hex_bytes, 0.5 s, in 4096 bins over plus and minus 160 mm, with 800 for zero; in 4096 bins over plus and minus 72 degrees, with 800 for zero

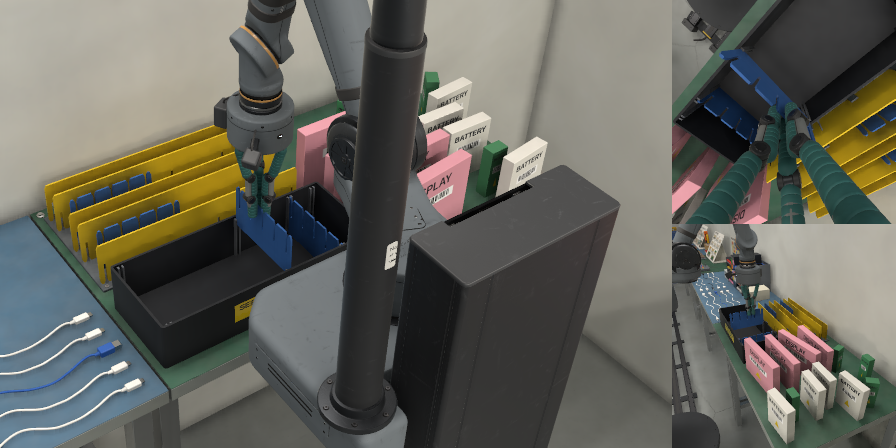R -63 1047 1287, 0 100 0, -79 0 -61, 7. Base. Camera 1187, 4 64 77, 100 -6 0

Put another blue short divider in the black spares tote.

7F97FCADA800800800FEF800800800
